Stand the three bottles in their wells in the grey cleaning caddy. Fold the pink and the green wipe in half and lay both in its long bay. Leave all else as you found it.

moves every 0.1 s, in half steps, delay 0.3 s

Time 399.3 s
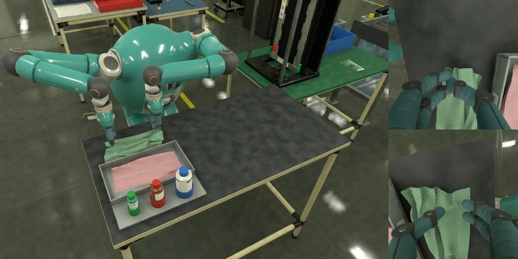C541 R421687450499600502466498594032t500475645i512524647m488524646e351615467 L464685468499600502540502408000t500497643i512490644m488499646e533629498

R498506504500498500500
R498506504
hold
hold
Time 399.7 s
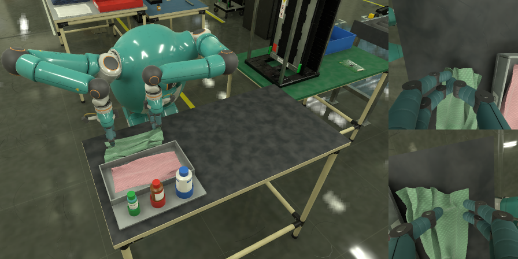C541 R421689451500600501465499594033t500474645i512525647m488524646e350615468 L464685468499600502540502408000t500497643i512490644m488499646e533629498

hold
Rt500496500i500504499m500505500
R504504497
R505506496
R504510497i500502500
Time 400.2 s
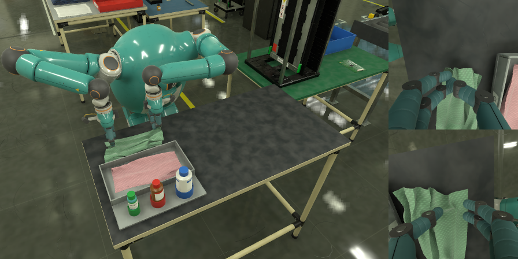C541 R421689452500600501464499593034t500474645i512525647m488525647e350614468 L464685468499600502540502408000t500497643i512490644m488499646e533629498

R503512499
R503512499
R501512498
R500510500
